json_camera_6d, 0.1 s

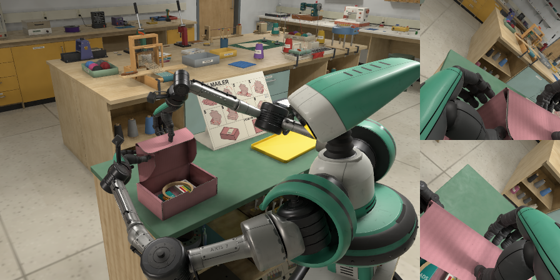R -151 -12 1242, 8 93 36, -67 -22 71, 39, tips 15 19 124, 21 73 126, 4 73 125, -13 74 122, -27 76 109. L -227 52 1200, 59 -12 80, 81 16 -57, 44, tips 15 -18 124, 21 -76 125, 4 -77 125, -12 -76 121, -27 -79 110. Base. Camera 734, 0 -90 -43
{"right": {"position": [-0.151, -0.012, 1.242], "rotation": [-0.740, 0.299, -0.602, -0.667, -0.218, 0.712], "gripper": 0.039, "thumb": [0.015, 0.019, 0.124], "index": [0.021, 0.073, 0.126], "middle": [0.004, 0.073, 0.125], "ring": [-0.013, 0.074, 0.122], "little": [-0.027, 0.076, 0.109]}, "left": {"position": [-0.227, 0.052, 1.200], "rotation": [0.058, -0.981, -0.187, 0.806, 0.157, -0.571], "gripper": 0.044, "thumb": [0.015, -0.018, 0.124], "index": [0.021, -0.076, 0.125], "middle": [0.004, -0.077, 0.125], "ring": [-0.012, -0.076, 0.121], "little": [-0.027, -0.079, 0.110]}, "base": [0.000, 0.000, 0.000]}

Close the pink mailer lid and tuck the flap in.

{"right": {"position": [-0.152, -0.011, 1.244], "rotation": [-0.742, 0.296, -0.601, -0.666, -0.221, 0.713], "gripper": 0.038, "thumb": [0.016, 0.020, 0.124], "index": [0.021, 0.073, 0.126], "middle": [0.004, 0.073, 0.125], "ring": [-0.013, 0.074, 0.122], "little": [-0.027, 0.076, 0.109]}, "left": {"position": [-0.245, 0.067, 1.184], "rotation": [0.082, -0.991, -0.108, 0.859, 0.126, -0.497], "gripper": 0.053, "thumb": [0.015, -0.013, 0.124], "index": [0.021, -0.080, 0.125], "middle": [0.004, -0.080, 0.125], "ring": [-0.012, -0.080, 0.121], "little": [-0.027, -0.082, 0.110]}, "base": [0.000, 0.000, 0.000]}
